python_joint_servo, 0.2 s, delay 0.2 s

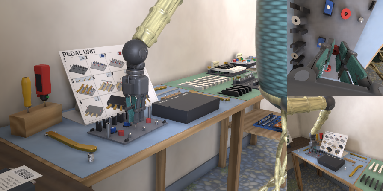R joints 102 18 42 107 -91 -45 -10, 636 -30 52, 0 0 -100, -100 -7 0, 15. Torso joints 803. Camera -124 826 432, 62 -74 -26, -76 -65 0
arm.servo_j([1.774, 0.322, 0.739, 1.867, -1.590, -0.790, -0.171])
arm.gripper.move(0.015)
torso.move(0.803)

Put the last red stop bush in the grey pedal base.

arm.servo_j([1.770, 0.320, 0.736, 1.865, -1.595, -0.784, -0.169])
arm.gripper.move(0.012)
